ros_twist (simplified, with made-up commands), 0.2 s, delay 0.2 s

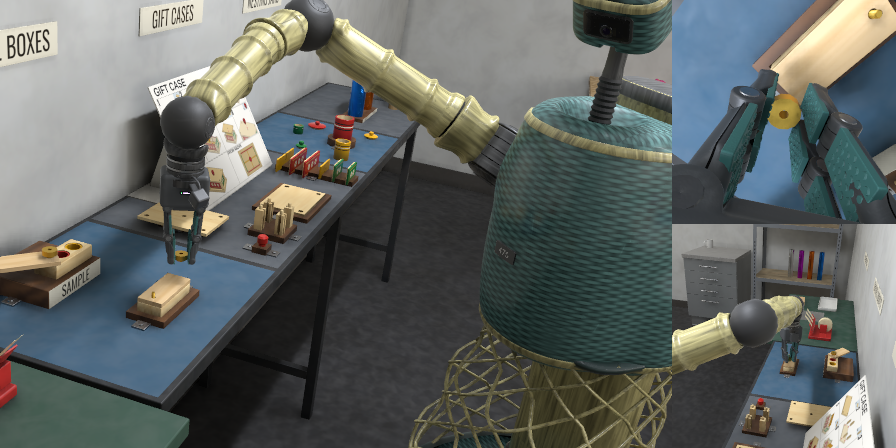R 810 -131 890, -1 0 -100, 98 -21 -1, 21. Base. Camera 1142 1048 1485, -43 -81 -39, -90 42 14

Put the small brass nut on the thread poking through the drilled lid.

twist: {linear: {x: 0.128, y: 0.102, z: -0.020}, angular: {x: 0.02, y: 0.00, z: 0.87}}
gripper: {position: 0.012}
cmd_vel: {linear: {x: 0.000, y: 0.000}, angular: {z: 0.00}}
